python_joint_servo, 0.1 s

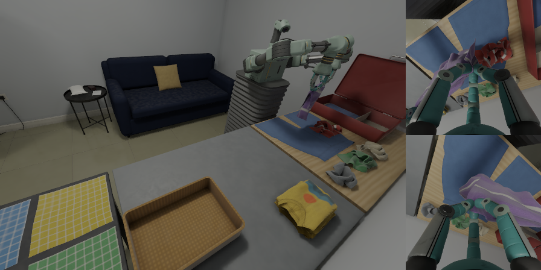R joints 119 24 -95 91 -104 119 115, 481 -92 1141, 0 0 -100, -3 100 0, 2, tips 0 -6 148, 8 6 148, -8 6 148. L joints 108 31 -74 105 -123 142 116, 429 132 1140, 0 0 -100, -3 100 0, 2, tips 0 8 147, 8 -6 148, -8 -4 149. Torso joints 342. Base. Camera 972 -1214 1492, -65 45 -61, 51 85 8
right.servo_j([2.084, 0.411, -1.658, 1.580, -1.810, 2.078, 2.010])
right.gripper.move(0.002)
right.move_thumb(0.000, -0.006, 0.148)
right.move_index(0.008, 0.006, 0.148)
right.move_middle(-0.008, 0.006, 0.148)
left.servo_j([1.881, 0.540, -1.286, 1.829, -2.155, 2.479, 2.029])
left.gripper.move(0.002)
left.move_thumb(0.000, 0.008, 0.147)
left.move_index(0.008, -0.006, 0.148)
left.move_middle(-0.008, -0.004, 0.149)
torso.move(0.342)
base.move(0.000, 0.000, 0.000)

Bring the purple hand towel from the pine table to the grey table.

right.servo_j([2.083, 0.412, -1.657, 1.582, -1.812, 2.076, 2.012])
right.gripper.move(0.046)
right.move_thumb(0.000, 0.027, 0.123)
right.move_index(-0.029, -0.016, 0.111)
right.move_middle(0.030, -0.018, 0.110)
left.gripper.move(0.049)
left.move_thumb(0.000, -0.024, 0.124)
left.move_index(-0.031, 0.018, 0.110)
left.move_middle(0.032, 0.019, 0.109)
